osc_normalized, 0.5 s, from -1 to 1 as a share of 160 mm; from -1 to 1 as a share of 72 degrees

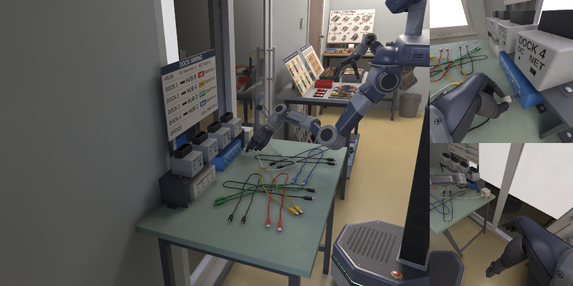R 363 -302 272, -16 34 -93, 90 43 1, 96, tips 15 -12 123, 21 106 124, 4 106 125, -13 107 122, -28 104 102. L 617 346 35, 55 14 -82, 17 -98 -5, 2, tips 17 -35 124, 16 -60 125, 7 -45 62, -10 -43 55, -22 -42 50. Base. Camera -177 1683 714, 55 -74 -38, -81 -58 -6

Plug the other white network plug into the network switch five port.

[0.000, 0.000, 0.000, 0.000, 0.000, 0.000, -1.00, 0.000, 0.000, 0.000, 0.000, 0.000, 0.000, 0.000, 0.000, 0.000, 0.000, 0.000, 0.000, 0.000, 0.000, 0.000, 0.053, 0.016, -0.011, -0.008, 0.021, 0.007, 1.00, 0.000, 0.000, 0.000, 0.000, 0.000, 0.000, 0.000, 0.000, 0.000, 0.000, 0.000, 0.000, 0.000, 0.000, 0.000, 0.000, 0.000, 0.000]
